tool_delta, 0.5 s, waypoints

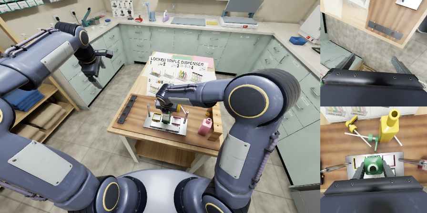R 42 546 427, 8 94 34, 97 0 -23, 48. L -295 345 489, -7 93 36, 2 36 -93, 110. Base. Camera 673, 0 77 64, 100 0 0

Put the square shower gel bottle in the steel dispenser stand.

R499501502500499500515 L500500500 B500500500
